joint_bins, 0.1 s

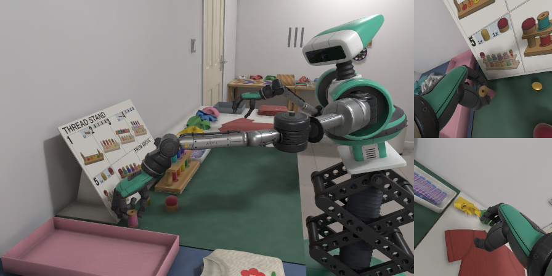R joints 14 52 10 140 29 -74 38, 522 -296 128, 40 -3 -92, 91 -8 40, 47, tips 14 16 124, 21 78 125, 4 78 125, -13 78 122, -28 80 110. L joints 97 50 -80 32 79 -50 9, 701 589 36, 1 0 -100, -91 -42 -1, 21, tips 15 -26 124, 24 -62 126, 7 -62 125, -10 -40 65, -21 -39 59. Torso joints 134. Base. Camera 331 1307 496, 21 -93 -30, -97 -22 1

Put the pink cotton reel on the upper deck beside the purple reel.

128 128 128 128 128 128 128 125 128 128 128 128 128 128 128 128 128 128 128 128 128 128 128 128 128 128 128 128 128 128 9 128 125 127 128 130 127 128 130 127 128 128 128 128 128 127 128 128 128 128
